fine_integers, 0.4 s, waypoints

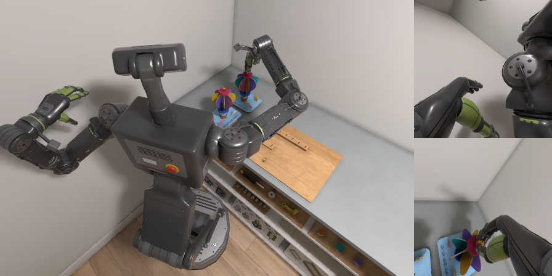R 620 -153 226, -1 7 -100, 96 29 1, 8, tips 15 35 124, 24 57 126, 6 58 125, -10 43 56, -22 41 51. L 10 344 373, 69 14 -71, -73 17 -66, 96, tips 15 12 123, 21 -106 124, 4 -106 125, -13 -107 122, -28 -104 102. Base. Camera -345 -292 879, 57 23 -79, 33 -94 -4
61996,-15266,22644,-18356,-24881,-695,767,1519,3490,12433,2442,5748,12569,642,5766,12510,-1024,4290,5592,-2163,4142,5091,1035,34370,37342,-16094,18128,-4931,9600,1503,1200,12308,2110,-10567,12423,399,-10622,12529,-1254,-10690,12154,-2815,-10438,10221,0,0,0

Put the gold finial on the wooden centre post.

61936,-15189,22046,-18355,-24880,-690,0,1583,4332,12203,2310,5214,12397,622,5432,12376,-1069,4327,5610,-2184,4205,5168,1038,34366,37339,-16092,18126,-4931,9600,1499,1197,12309,2112,-10566,12424,399,-10619,12530,-1257,-10691,12154,-2816,-10436,10223,2,0,2
